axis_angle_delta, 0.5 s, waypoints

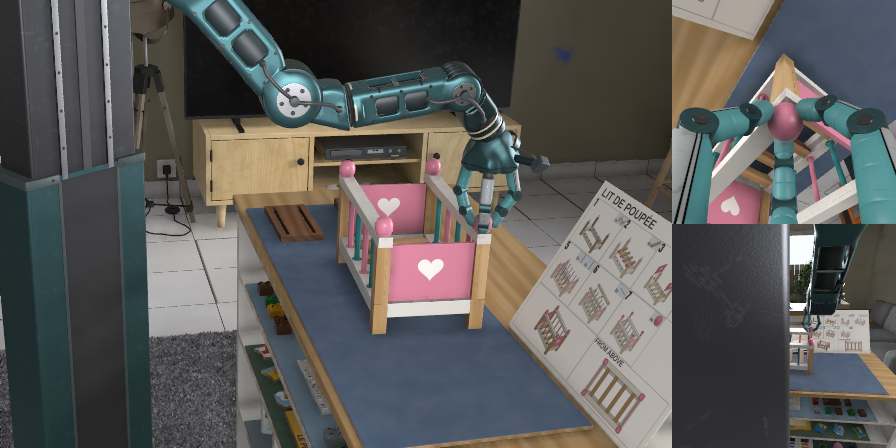R 418 432 205, 0 0 -100, -50 -86 0, 23, tips 0 -19 151, 18 10 152, -18 10 152. Base. Camera 1214 -927 795, -59 72 -36, 76 65 4

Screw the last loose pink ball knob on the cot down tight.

position: 0.0 0.1 0.0; rotation: 0.17 -0.11 -0.98 0.3; gripper: 2.8; thumb: 0.0 -0.3 0.0; index: 0.3 0.1 0.0; middle: -0.2 0.1 0.0
base: 0.0 0.0 0.0
